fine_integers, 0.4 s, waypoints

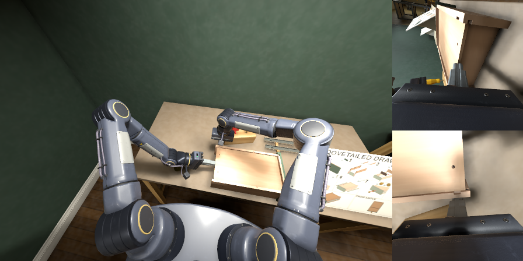R 524 -45 881, 0 0 -100, 2 100 0, 0. L 401 -13 885, 19 -92 -34, -7 33 -94, 0. Base. Camera 49 14 1582, 62 11 -78, 17 -99 0
52402,-4468,88140,355,31395,-4,0,40115,-1302,88522,-2518,24649,-17374,0,0,0,0

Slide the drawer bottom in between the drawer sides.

52968,-4738,91257,498,31435,-14,43,39790,829,88978,-2512,24658,-17366,0,0,1,2
